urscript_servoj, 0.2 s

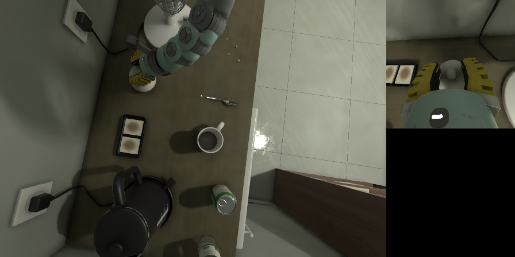R joints -36 0 -23 11 59 18 103, 432 295 98, 80 10 -58, 14 -99 2, 40. Torso joints 896. Camera 219 500 589, 1 -10 -99, -99 -15 0
servoj([-0.6295, 0.0023, -0.4020, 0.1910, 1.0260, 0.3174, 1.7910])
rq_move(139)
set_torso([0.896])

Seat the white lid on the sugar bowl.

servoj([-0.6492, -0.0214, -0.4437, 0.2211, 0.9946, 0.3140, 1.7061])
rq_move(35)
